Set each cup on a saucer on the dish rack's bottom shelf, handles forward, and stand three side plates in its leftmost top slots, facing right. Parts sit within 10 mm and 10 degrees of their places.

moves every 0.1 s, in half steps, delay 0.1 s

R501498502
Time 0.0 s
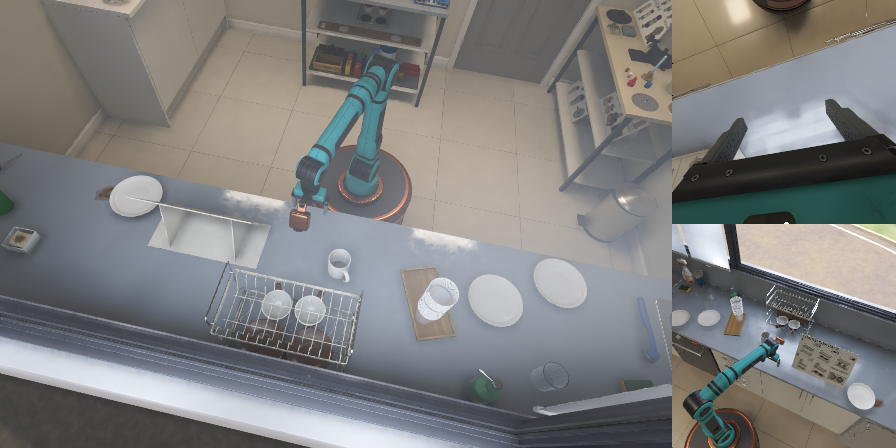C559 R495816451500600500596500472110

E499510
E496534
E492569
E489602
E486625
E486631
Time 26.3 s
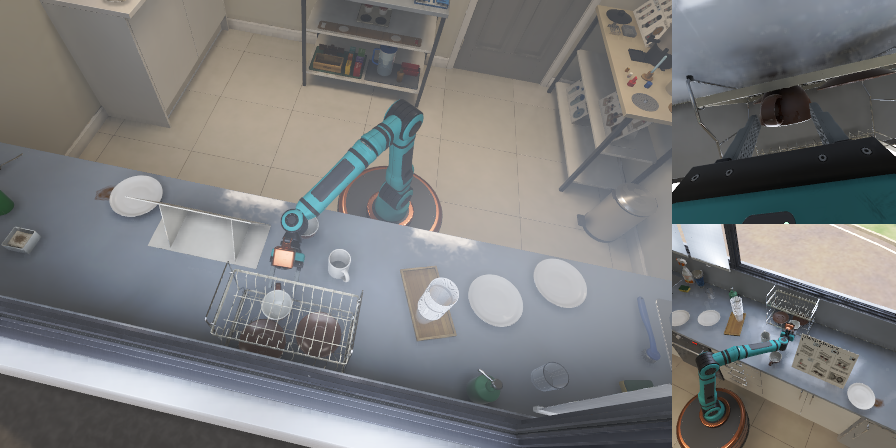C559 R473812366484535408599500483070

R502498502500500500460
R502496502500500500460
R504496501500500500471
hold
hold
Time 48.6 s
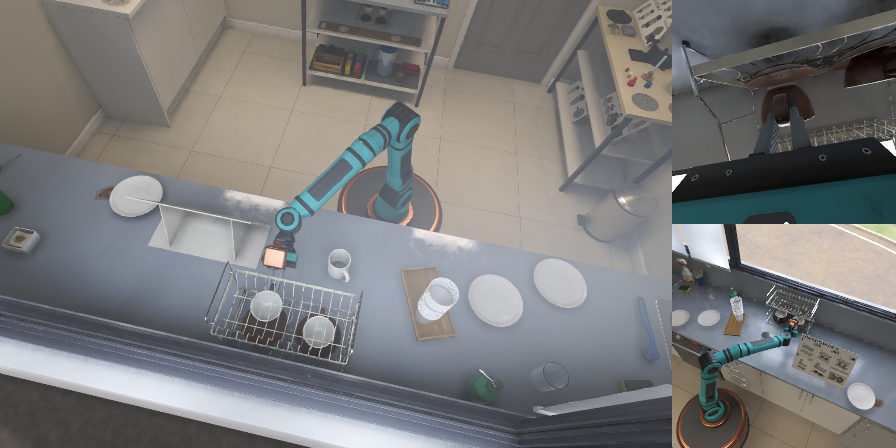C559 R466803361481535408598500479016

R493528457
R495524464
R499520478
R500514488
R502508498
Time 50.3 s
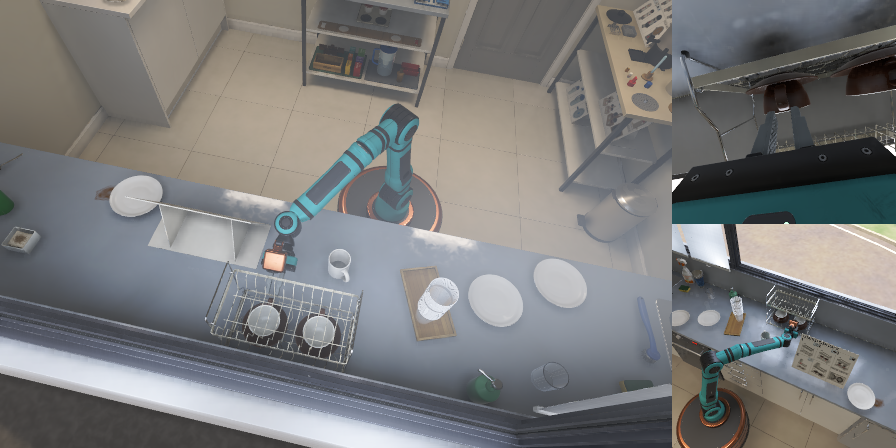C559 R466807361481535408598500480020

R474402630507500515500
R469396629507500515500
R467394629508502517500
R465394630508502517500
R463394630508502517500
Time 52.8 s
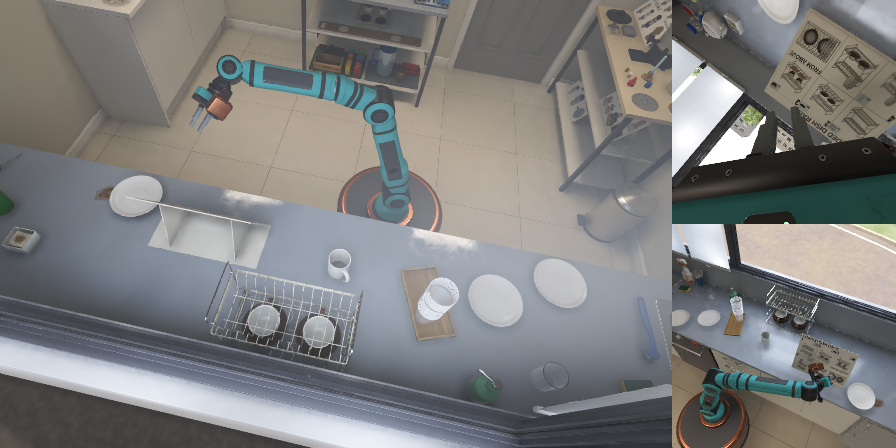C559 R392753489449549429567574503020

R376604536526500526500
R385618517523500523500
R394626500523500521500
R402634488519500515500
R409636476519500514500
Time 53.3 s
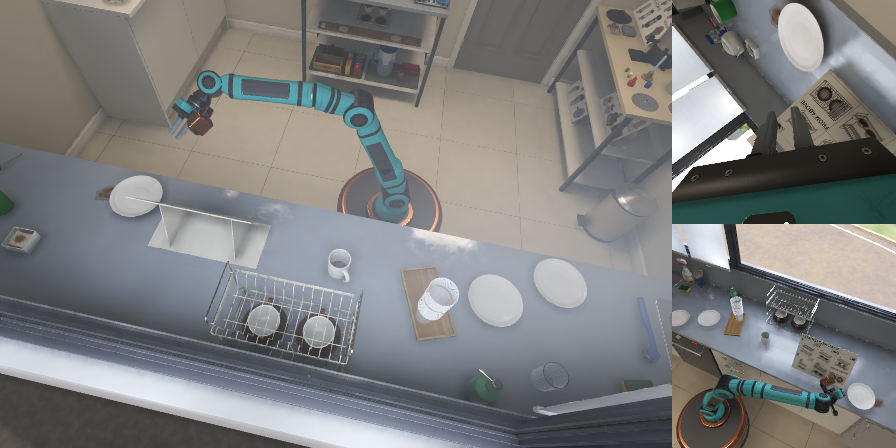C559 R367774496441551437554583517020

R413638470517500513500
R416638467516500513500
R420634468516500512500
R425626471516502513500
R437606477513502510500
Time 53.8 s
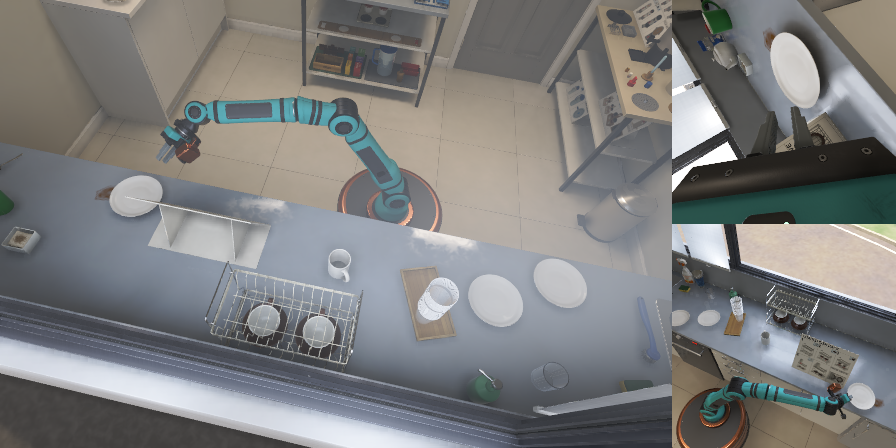C559 R349802490436553444546585527020

R451582480509500508500
R472548488507500505500
hold
R498504499
hold
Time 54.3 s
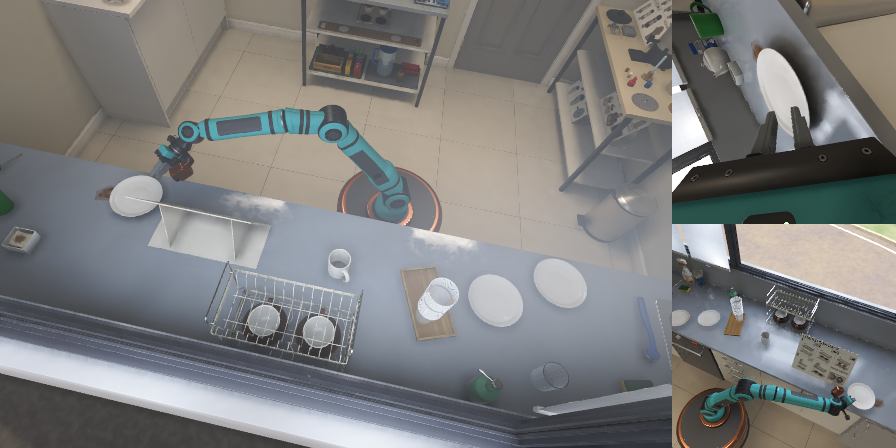C559 R339819487433553447542585533020

hold
hold
hold
R523506506
R538516510
R530532501
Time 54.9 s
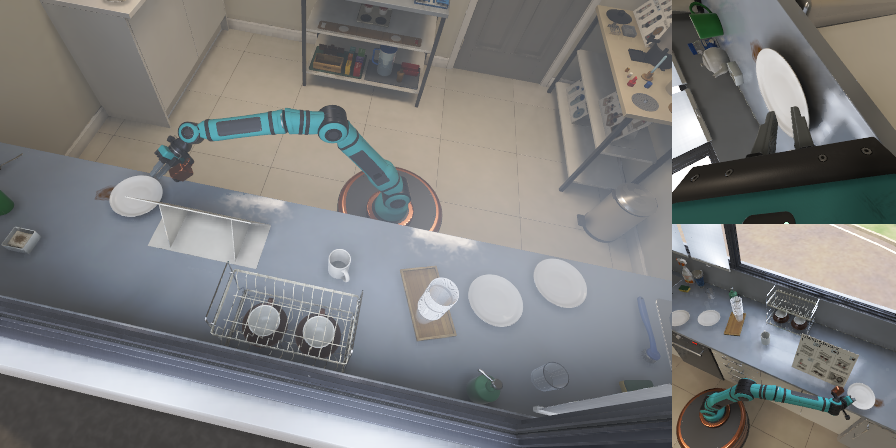C559 R339819486433553448542585533020

R506540489
R482544478
R471536475
R473520476
R475512477
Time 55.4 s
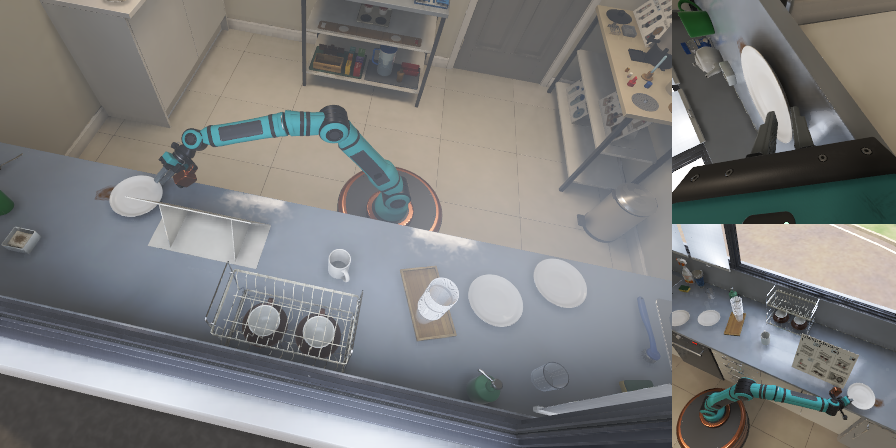C559 R340827484433553448542585533020

R482510484
hold
R498500496499500502480
hold
hold
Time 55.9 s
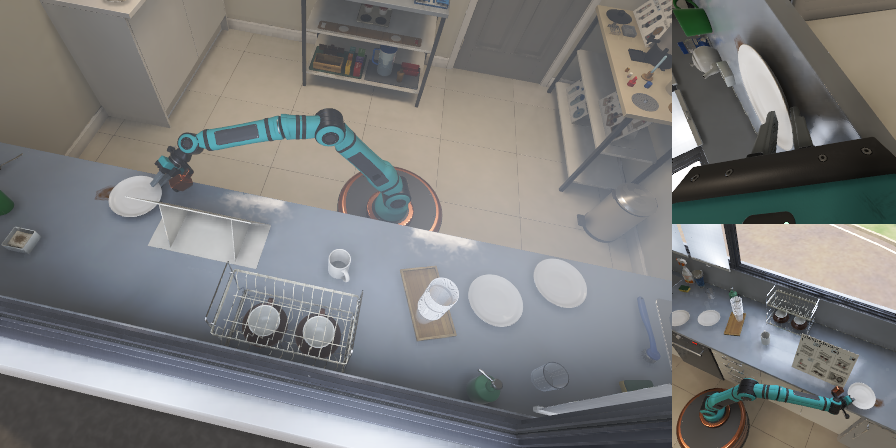C559 R337829481433553448542585533009

hold
R503494502
hold
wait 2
R503480502
R503464502
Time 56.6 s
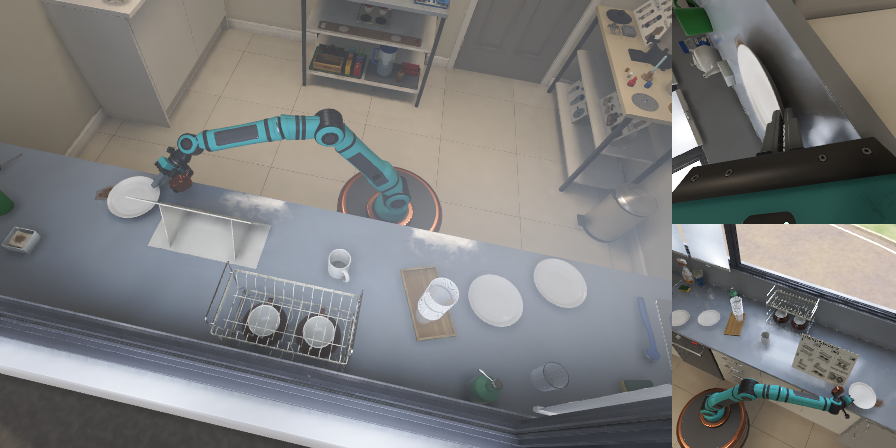C559 R336830481433553447541585533004

R503442502
R503430502
R502428501
R503436500
R502456501
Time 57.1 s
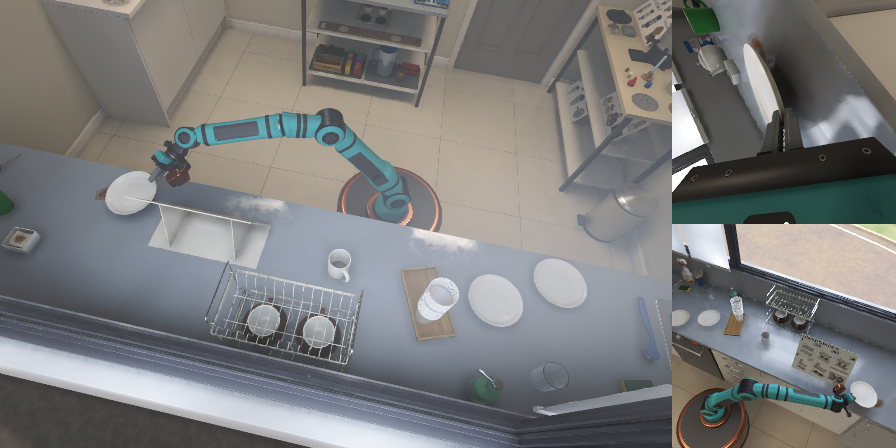C559 R336819481434554448542584533004

R502474501498500503500
hold
hold
hold
hold
R504494501498500503500 B502494500
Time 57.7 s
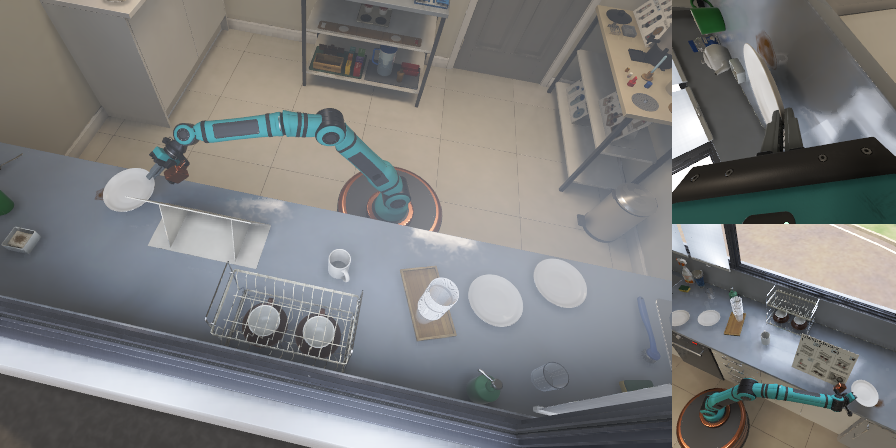C559 R336816481434553448542585533004

B505484500
B509472500
B512461501
B515451501
B517444501
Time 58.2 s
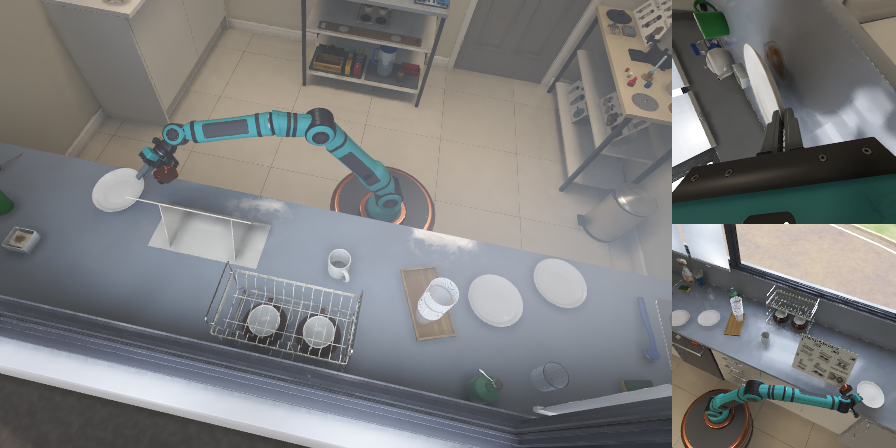C559 R324816481433553447542585533004

B519439500
B520436500
B520436500
B519439501
B518444501
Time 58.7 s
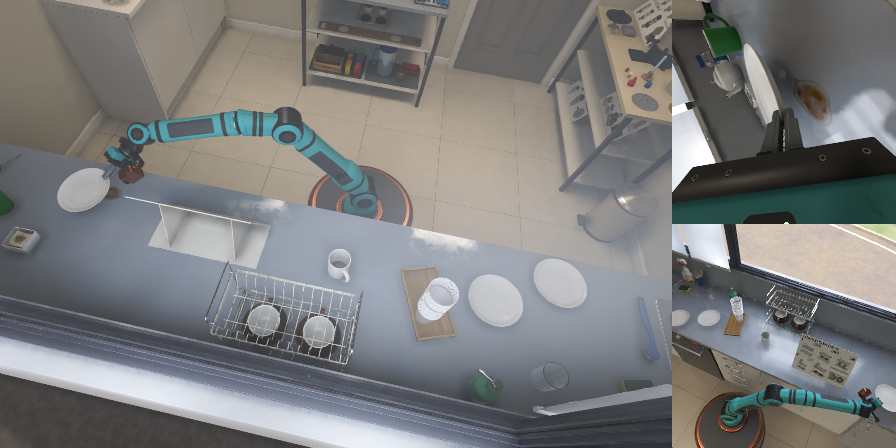C559 R294816480434553447542585533004

B515451500
B512461500
R503492502 B509472500
B506484500
hold
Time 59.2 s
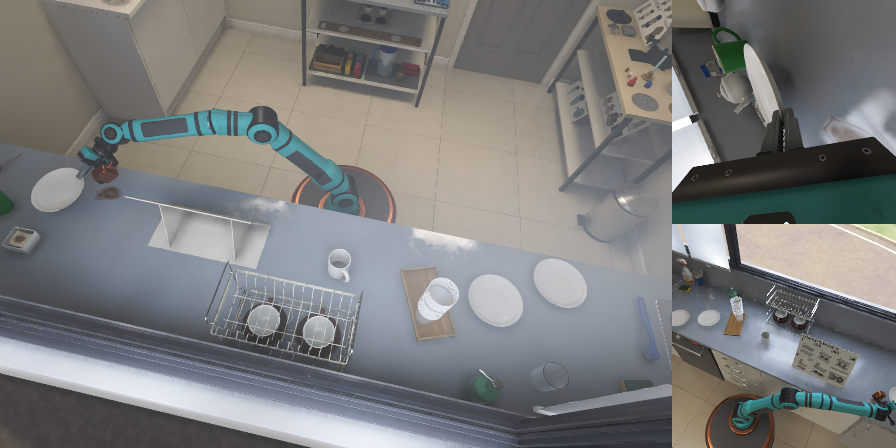C559 R271816479434553447542585533004

hold
hold
hold
hold
hold
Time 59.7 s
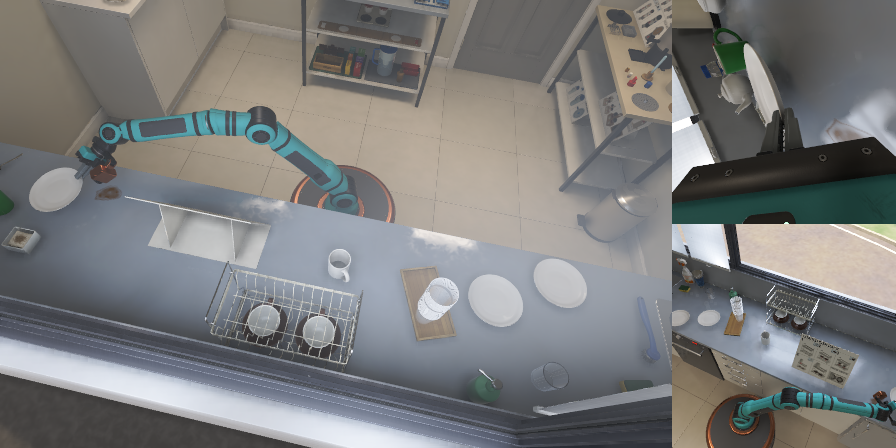C559 R269816479434553447542585533004

hold
R521476493496500499500
R541456484494498495500
R568424472490496490500
R586404462488496486500
R596394456486496485500
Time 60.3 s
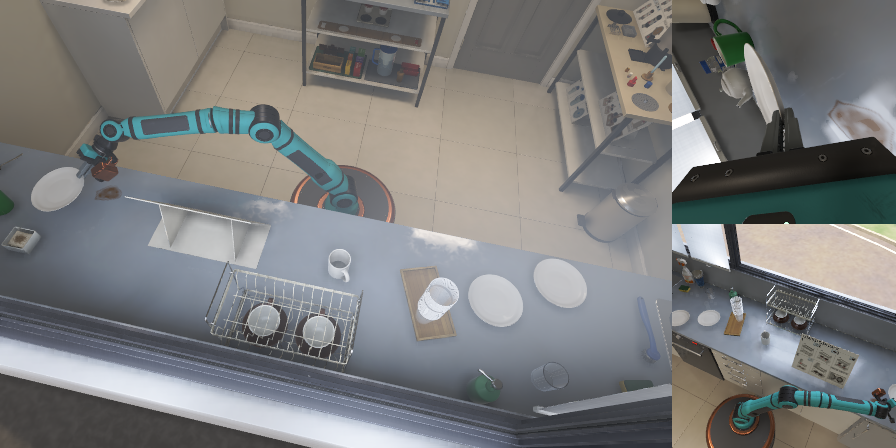C559 R274811477436554446544584532004

R602388453484496484500
R604386454484494483500
R605386454485494482500
R604386453484494483500
R605386453484496483500
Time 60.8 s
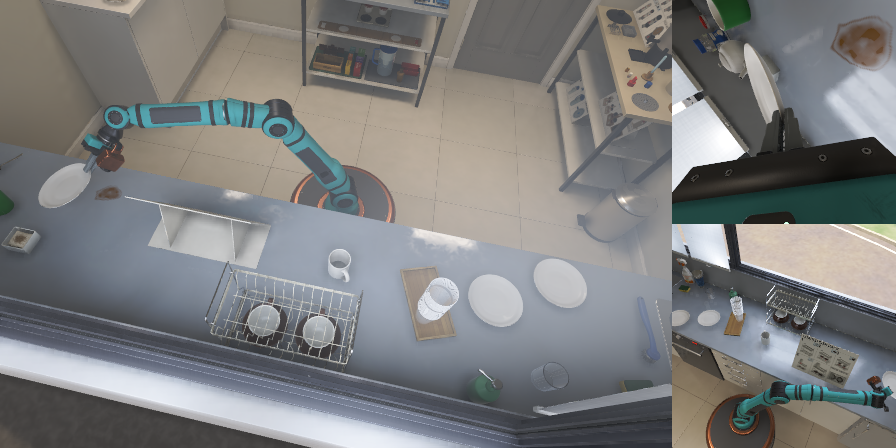C559 R295788467446557438554580525004

R607388452486496483500
R609390452486496481500
R611394450488496481500
R613398451488496481500
R615402449488496479500
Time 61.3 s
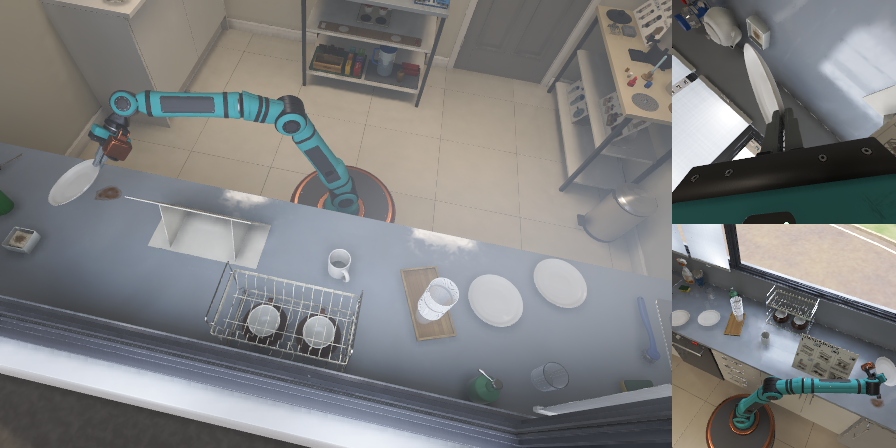C559 R314769458454558433563574521004

R619402446489496480500
R620406445492498479500
R622410446491498479500
R626414444491498477500
R627418445494498476500
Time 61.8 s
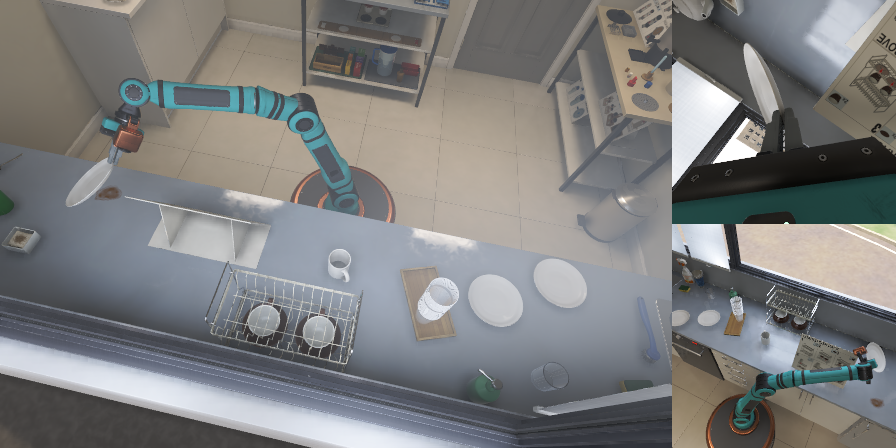C559 R340750446466561428575564518004

R628422444495498476500
R630426443497498475500
R633430443497498475500
R635432443497500475500
R635436443497500475500
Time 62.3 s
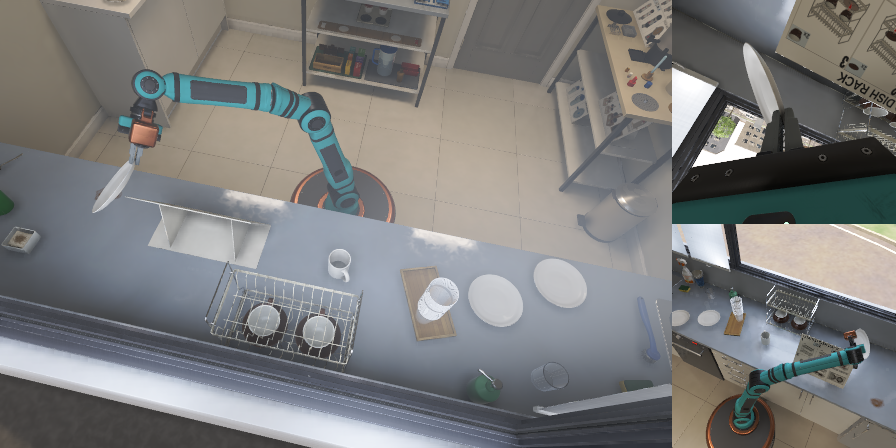C559 R363737435477565427584551518004

R637438441499500473500
R637440440499498473500
R638440440499498473500
R636442439499498473500
R638440442499500473500
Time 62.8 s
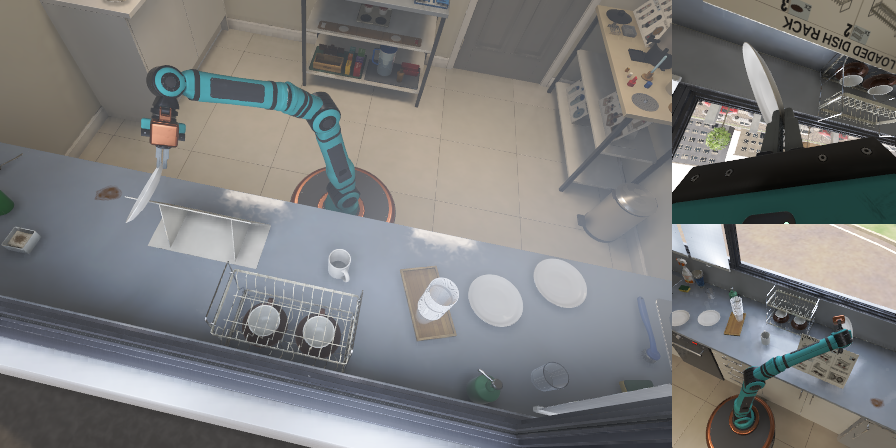C559 R389725423489568428592534518004

R638440442501500474500
R638440441501500474500
R638442441501500472500
R638444439501500472500
R640446439501500472500
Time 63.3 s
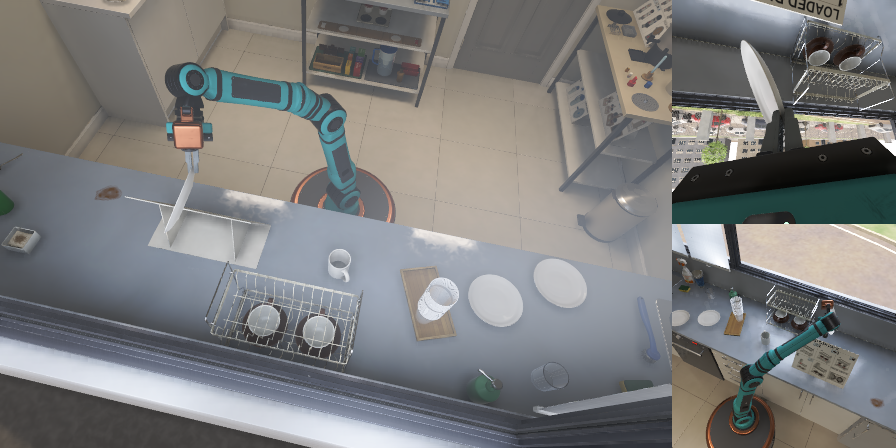C559 R419713410504571430597513519004

R642450439501500474500
R642454439501500474500
R642460439503500474500
R644464437505500472500
R644472437507502473500
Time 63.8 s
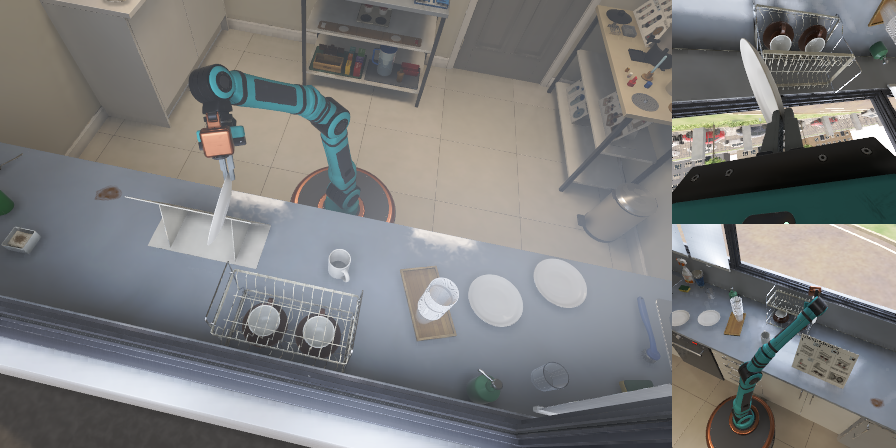C559 R447704398516571432598495518004

R646478435507502475500
R645484437509502475500
R647492436508502477500
R644502437512504478500
R646512439514504478500
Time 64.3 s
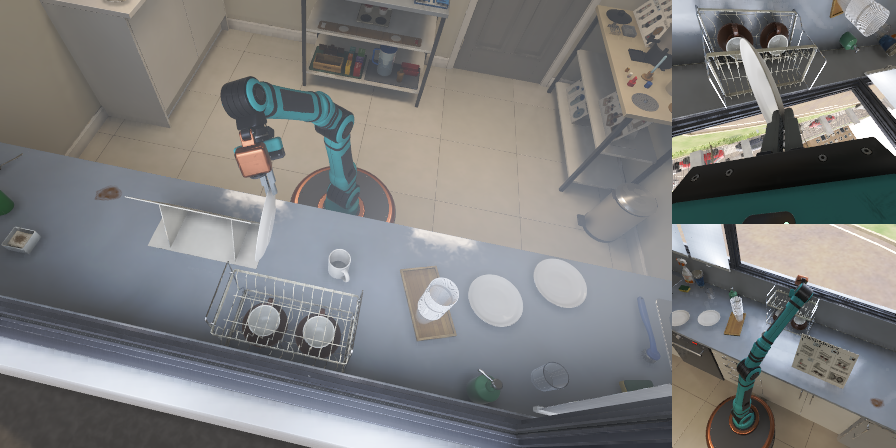C559 R475701385528572437596477515004

R645520439515506480500
R644526439515504480500
R641530439515506480500
R640534437516504480500
R633536432516504481500
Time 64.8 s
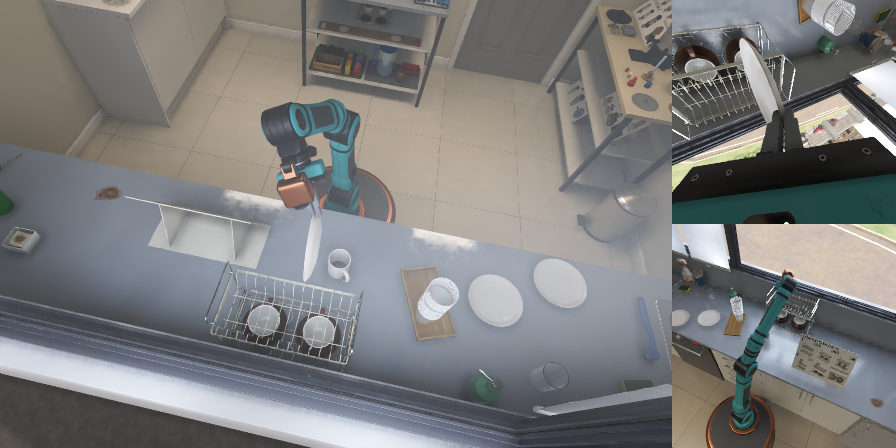C559 R501706374535575443593463509004

R614540421513504485500
R590542409511504487500
R555544398
R527546393
R506542400500500496500
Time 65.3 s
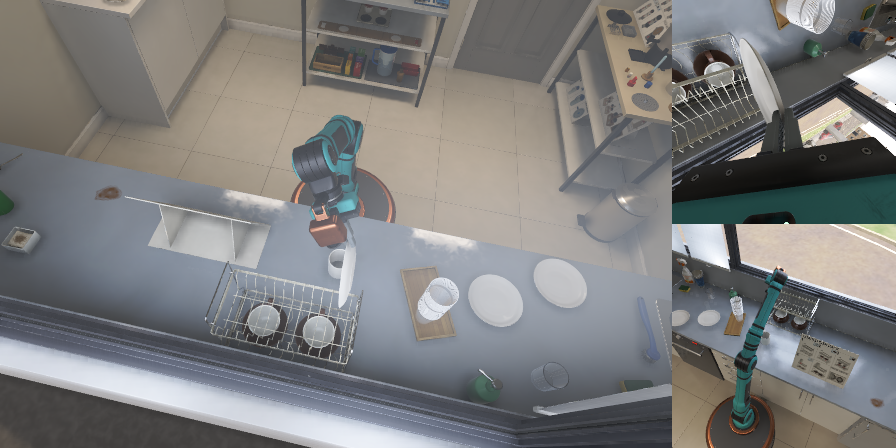C559 R522714358541576450589454502004

R498534416500500498500
R495520448
R498508474
hold
hold
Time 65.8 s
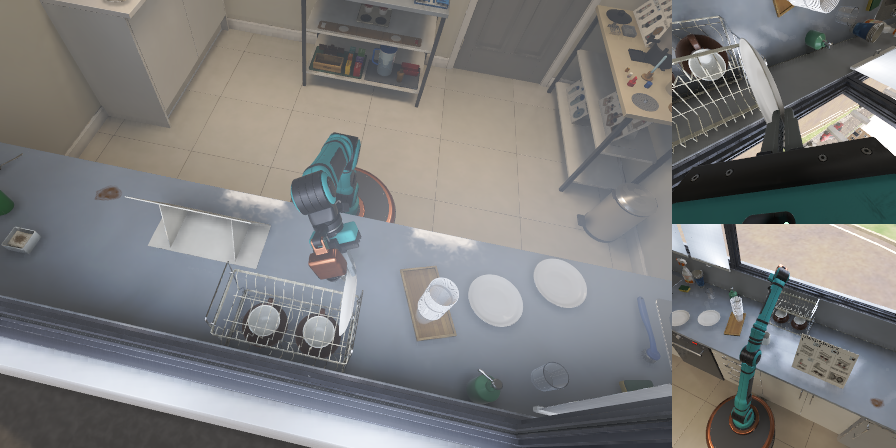C559 R523721342542576451588452501004

R500496502498500498500
hold
hold
hold
hold
hold
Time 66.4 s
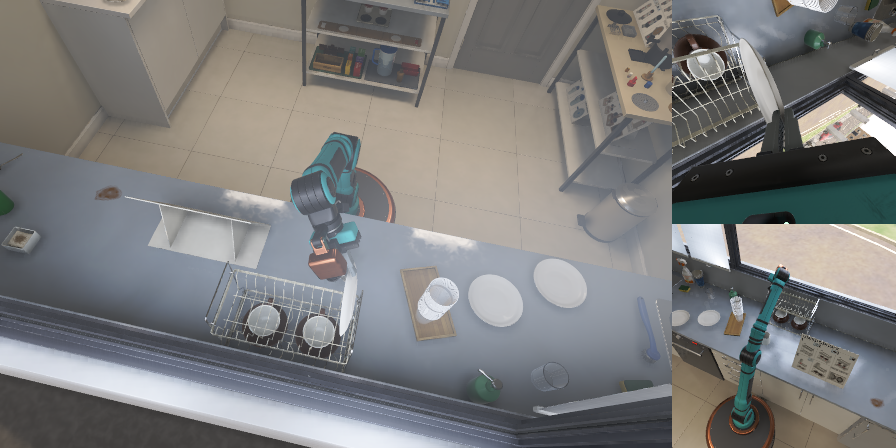C559 R523721342542576450588452502004

R496496504
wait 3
R500496504
hold
hold
R496512490492502500500
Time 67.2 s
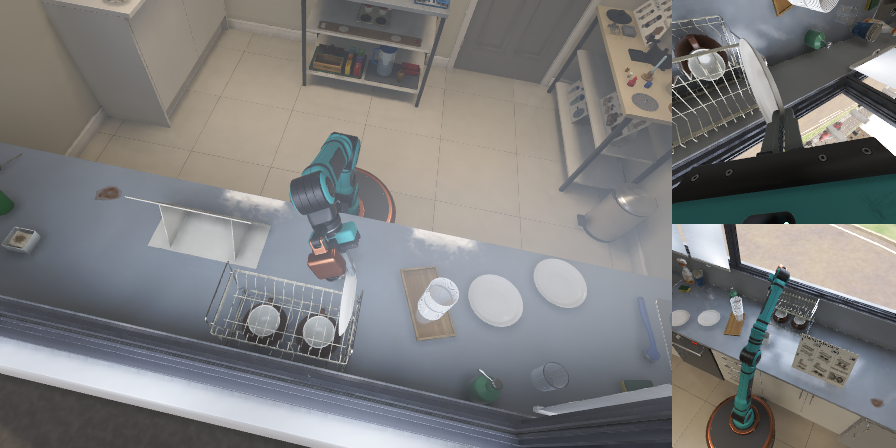C559 R523721342542576450588452502004

R494530476486504502500
R491546462486504502500
R491552458490502502500
R493556462494502502500
R495556468
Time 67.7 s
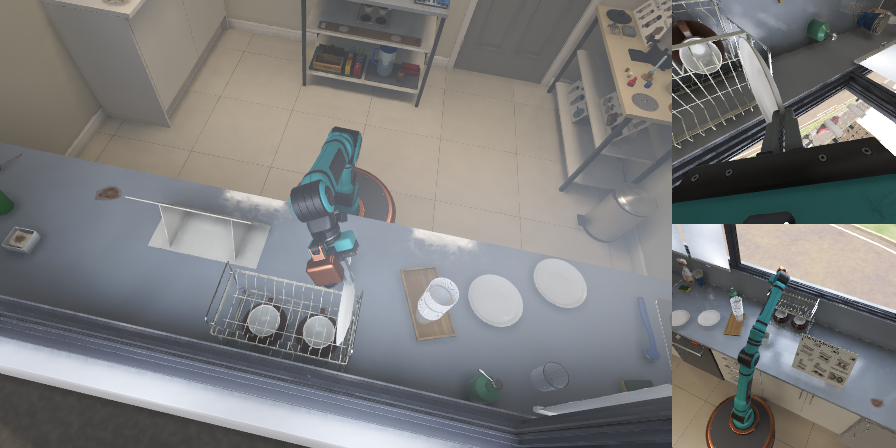C559 R522727338541573445588453503004

R499548482
R500536494
R500526498
R500518502
R502508502500500502500
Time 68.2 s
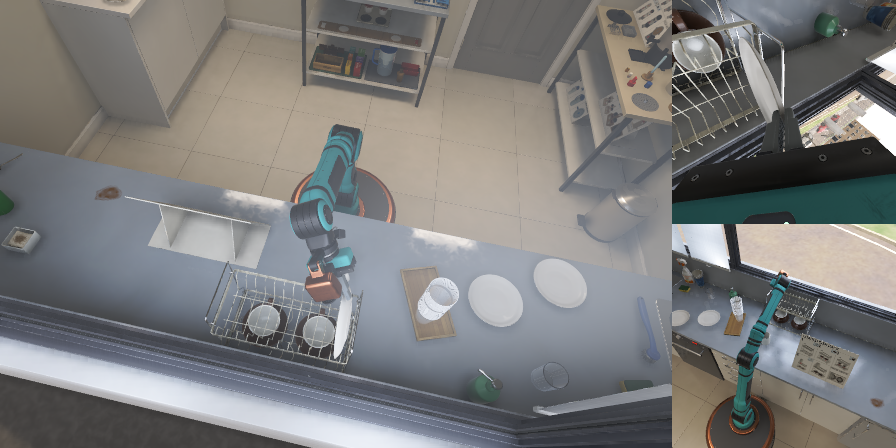C559 R521738333540573444588453503004

R504502502
R506500502502500504500
hold
hold
hold
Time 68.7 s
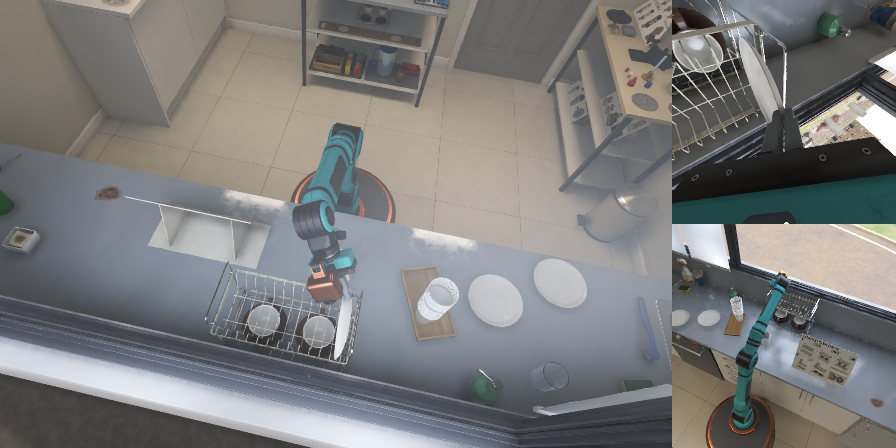C559 R521739332539573444589455503004

hold
R500502502502500498510
hold
hold
hold
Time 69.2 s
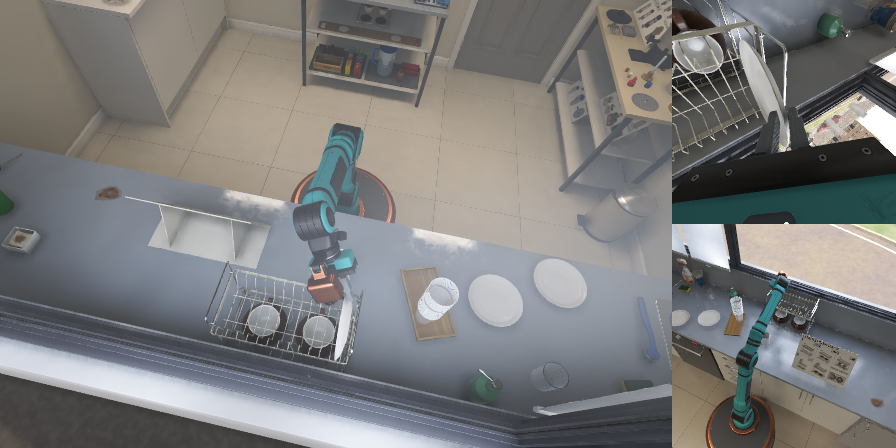C559 R522739332539573444589455503014

R498488510
R489476520
R483462537
R480452555
R482450567
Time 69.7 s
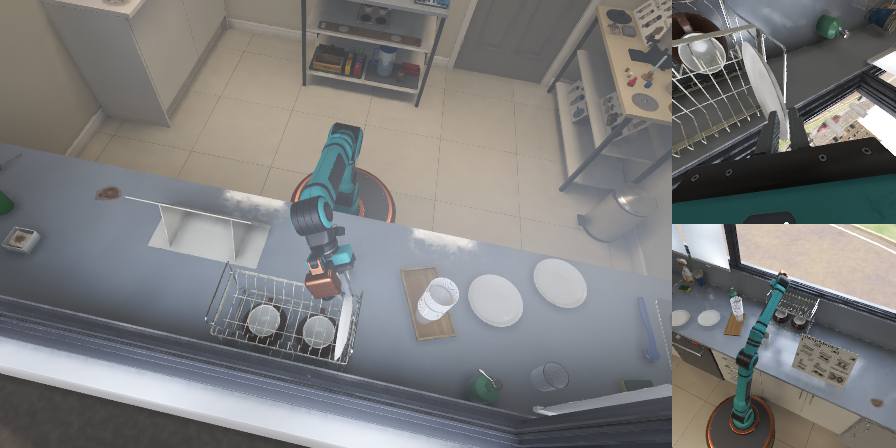C559 R520736335539573444589454503014

R484452572
R486462560
R491476540
hold
hold
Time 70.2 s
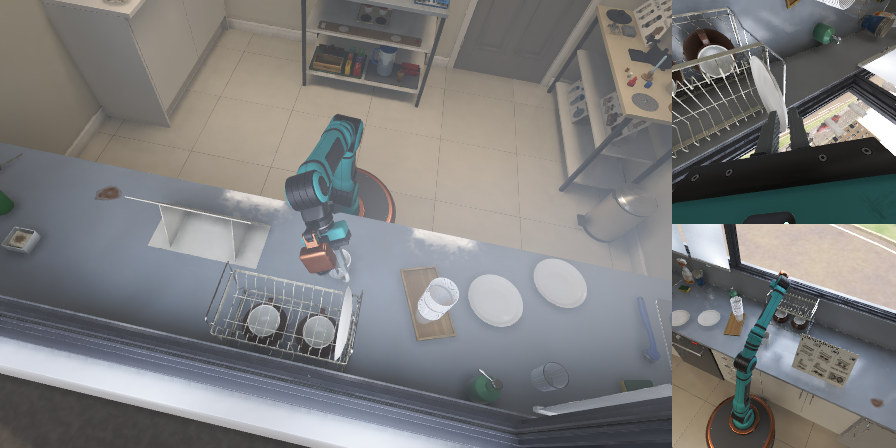C559 R517728347539573444589454503014

hold
R502496504
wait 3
R502496504
hold
hold
R524512511498494508506
R547530519494488516500
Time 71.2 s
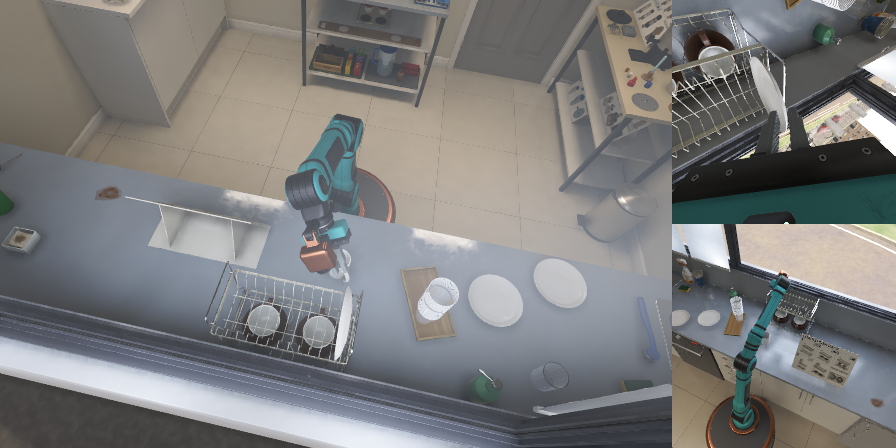C559 R517728347539573444589454503014

R583550533487482526500
R608566542484476533500
R624578550480472538500
R632584552481470540500
R634588555480468541500
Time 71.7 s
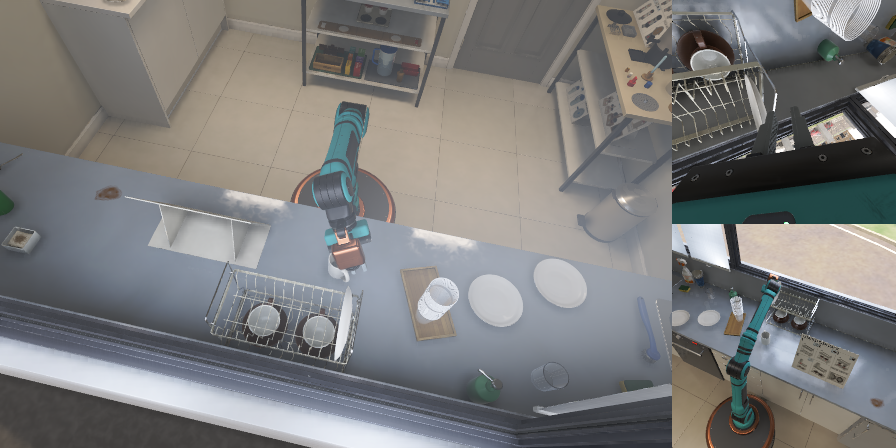C559 R533738352534575443594471517020

R635586556480468543500
R636588554480468542500
R636586555478468541500
R636586553478468541500
R636586554480468541500
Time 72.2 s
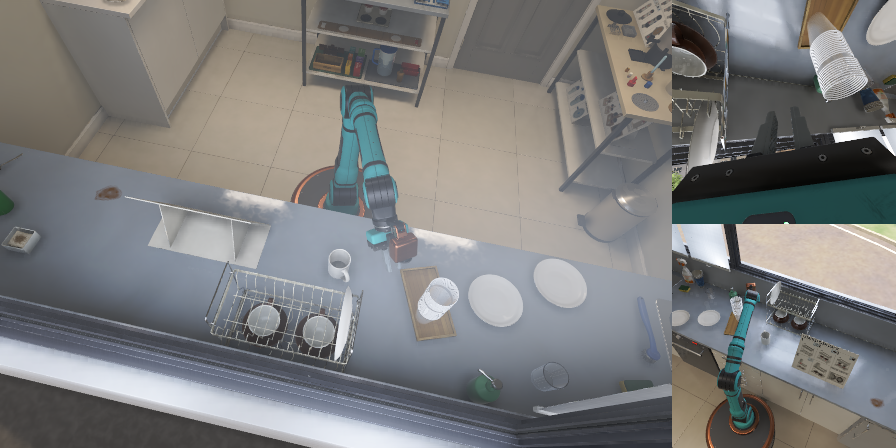C559 R560756362524575439592502539020

R637586553480468541500
R637584553480468541500
R638584554480468542500
R638584555481468540500
R639586554481468540500
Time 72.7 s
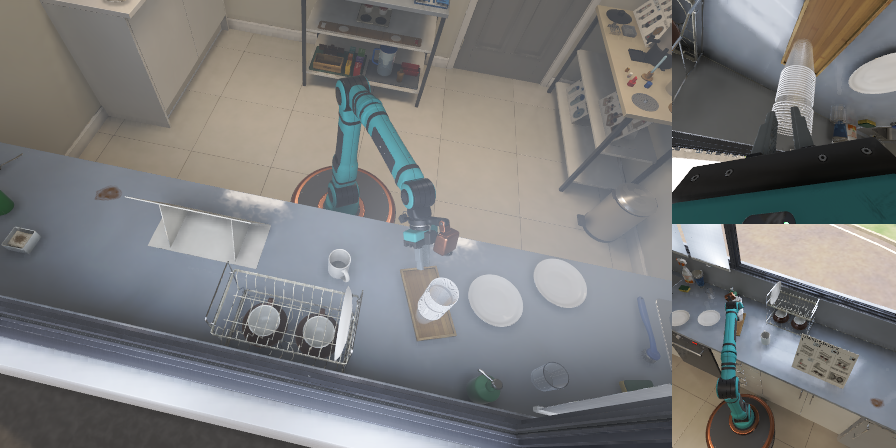C559 R587774373516572432576535555020

R638586552480468541500
R639584552480468541500
R639584554480468540500
R640584552479468540500
R640586553481468540500
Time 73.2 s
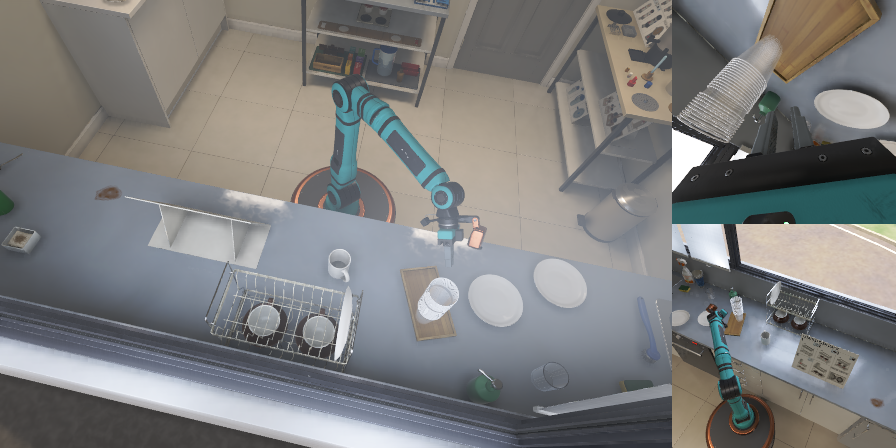C559 R612790382512567426552559562020

R640584553479468541500
R638584552480468541500
R634582552481468540500
R630578550482470538500
R611566543485474532500
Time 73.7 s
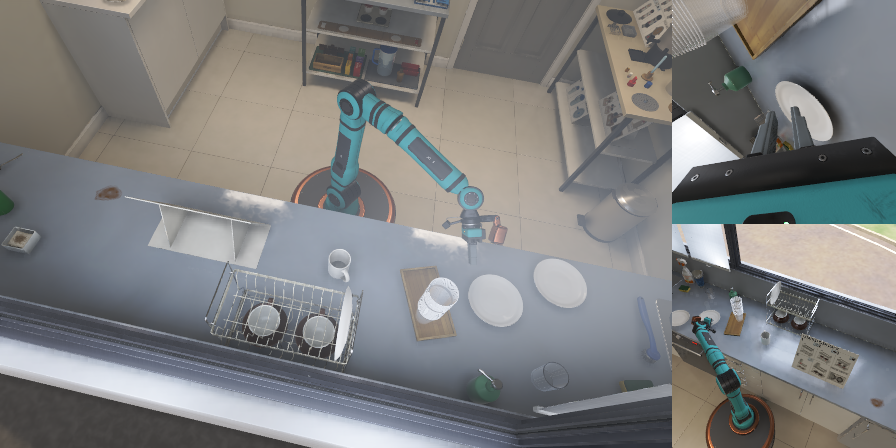C559 R643809393510558419514580559020

R589552535487478526500
R554530523
hold
R507502505498498502500
hold
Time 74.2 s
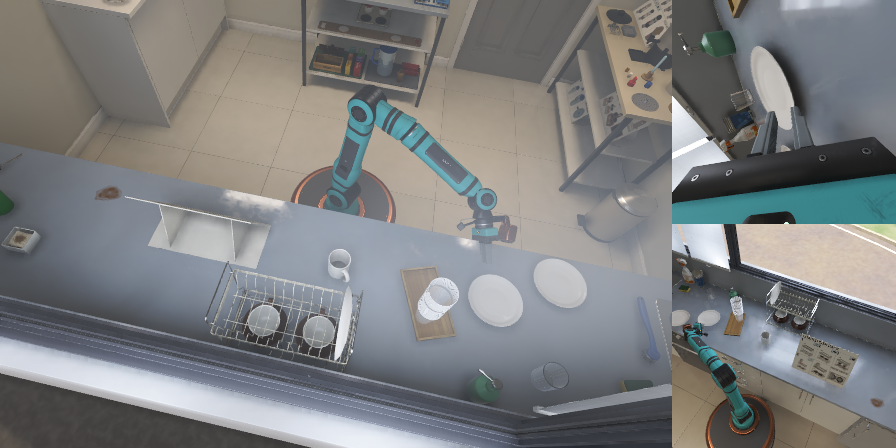C559 R660819399512553416492585553020

hold
hold
R500514488
R502530472
R504542460
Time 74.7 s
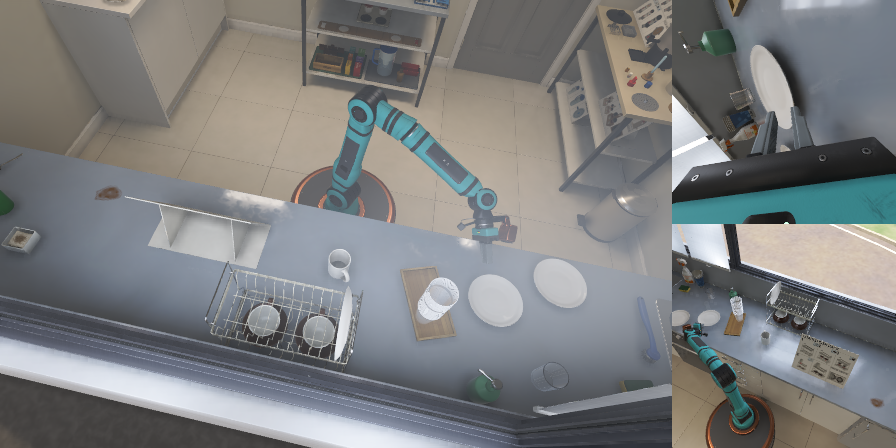C559 R661819399512553416492585552020

R506542456
R506532460
R503524464
R503518464
R503514468
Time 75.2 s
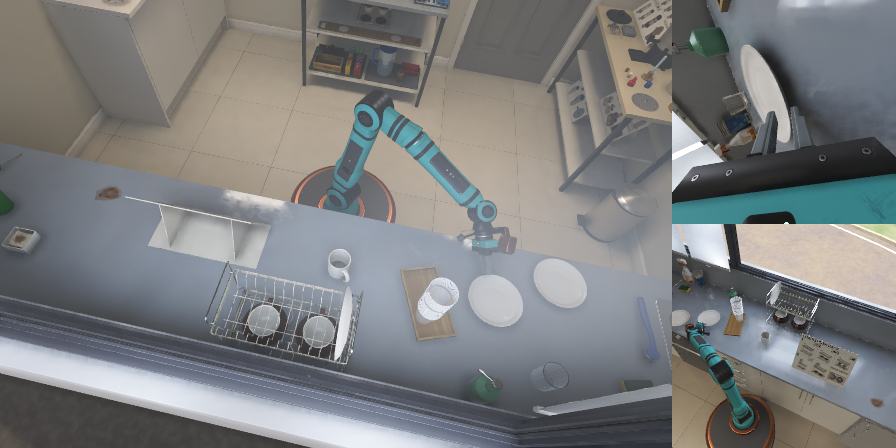C559 R662827391512553416492585552020

R503508478
hold
R501502494500500500480
hold
hold
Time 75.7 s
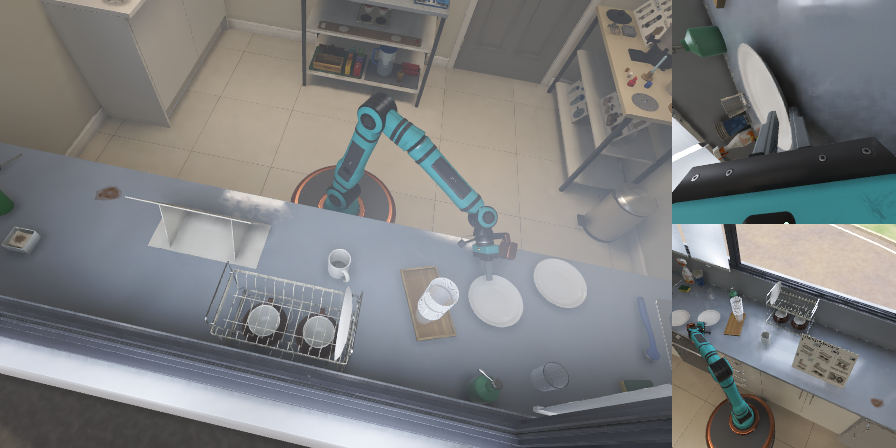C559 R662830386512553416492585553006

R497494504
hold
hold
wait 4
R495494503
hold
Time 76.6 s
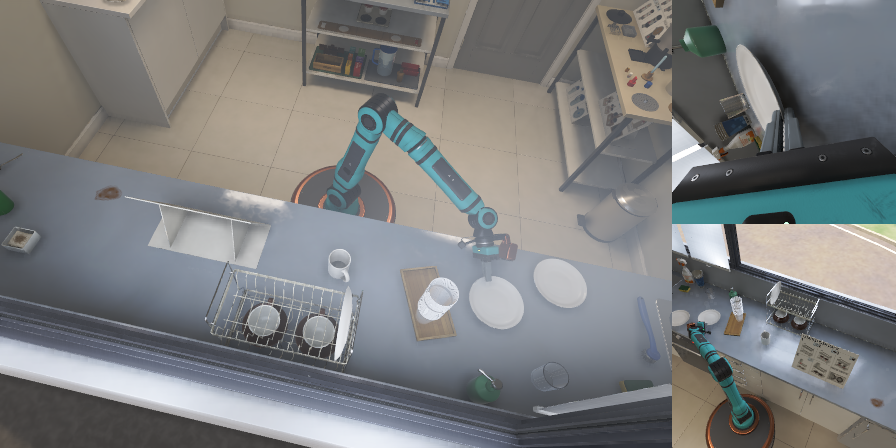C559 R662830385512553416492585553005

hold
hold
hold
R498472502
R497444504
R488410510503502496500
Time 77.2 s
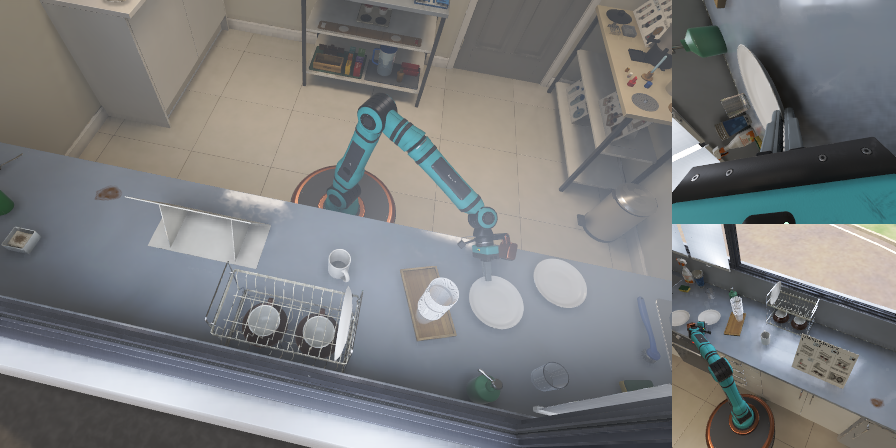C559 R662828386512553416492585553004

R476392523503506492500
R456380538504512484500
R439378555507516479500
R425384565510520475500
R418386570512520472500
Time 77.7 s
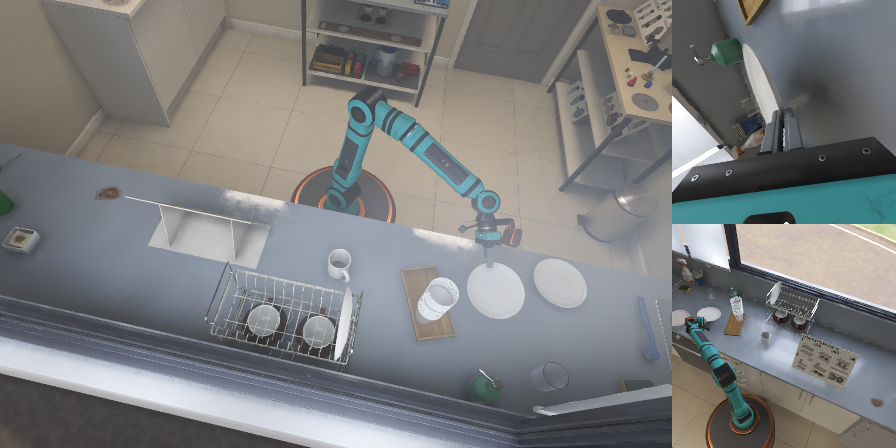C559 R655808392511557418502582557004

R415390567512522471500
R411390565513522469500
R407392559513524470500
R403392552513524469500
R399392544515524468500
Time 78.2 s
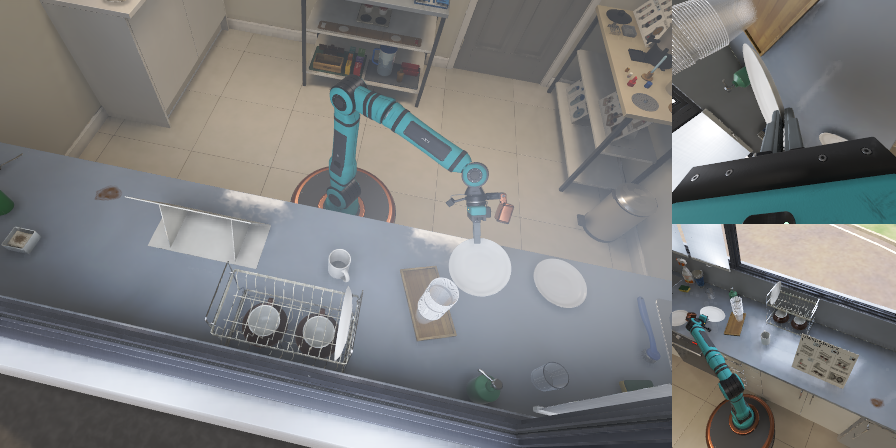C559 R638787404511563423528572563004

R395394536515526466500
R391394531516526466500
R388396526515526467500
R386396520514526468500
R387398516515526468500
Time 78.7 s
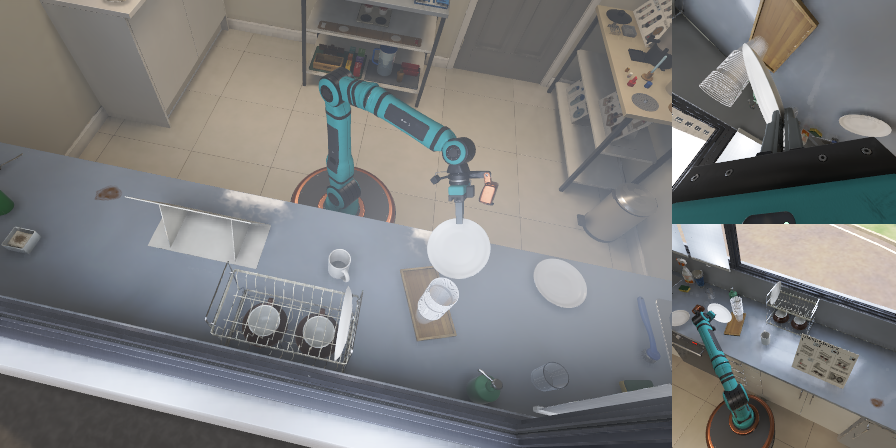C559 R619768410513569429551556565004

R384400511516528467500
R384400506515528466500
R383402504515528467500
R382402501516526466500
R382404498516526467500
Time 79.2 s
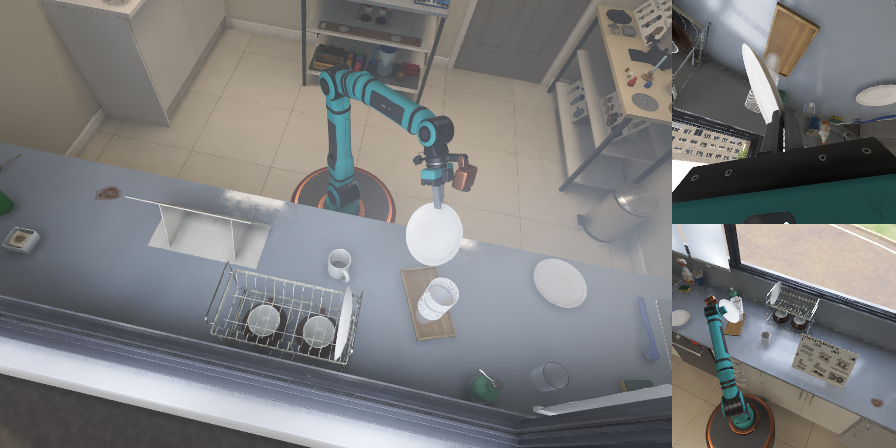C559 R594747412518575437576531558004

R383404494516526467500
R381406489515528467500
R382408485516528467500
R380412479516528468500
R378414474515528467500
